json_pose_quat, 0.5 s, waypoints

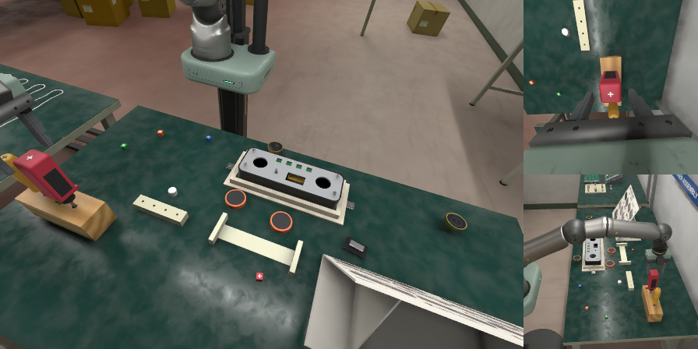R 739 9 229, 0 0 -100, 100 4 0, 64. Base. Camera 888 486 550, -63 -18 -76, -34 94 6
{"arm": {"position": [0.739, 0.009, 0.229], "rotation": [0.000, -0.694, -0.720, 0.001], "gripper": 0.064}, "base": [0.000, 0.000, 0.000]}

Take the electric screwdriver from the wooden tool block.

{"arm": {"position": [0.739, 0.012, 0.158], "rotation": [0.000, -0.708, -0.706, 0.001]}}
